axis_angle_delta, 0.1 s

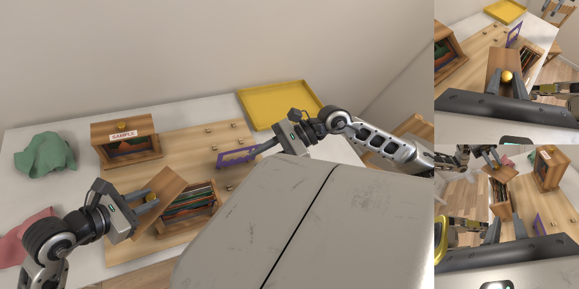R 355 -178 232, 18 81 -57, 98 -21 0, 26. L 401 106 196, 19 -80 -57, -97 -23 0, 25. Base. Camera 185 101 737, 43 -34 -84, -50 -86 10

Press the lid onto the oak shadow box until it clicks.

left position: -0.9 -2.2 0.1; rotation: 0.00 0.00 -1.00 9.0; gripper: 0.0
base: 0.0 0.0 0.0
